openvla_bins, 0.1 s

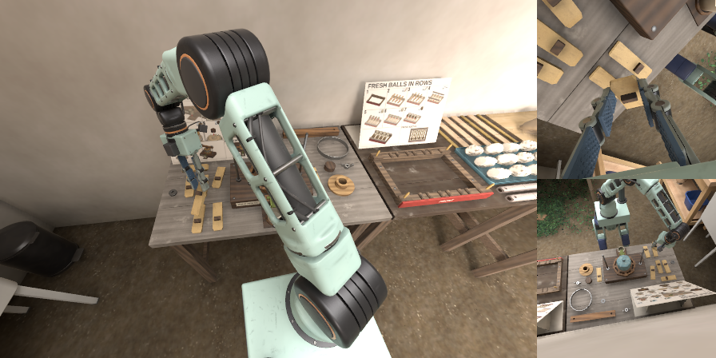R -236 16 659, 15 84 53, 89 12 -45, 35. Base. Camera 669, 0 -63 -78

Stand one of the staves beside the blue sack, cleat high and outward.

146 122 122 145 145 125 49 128 128 128
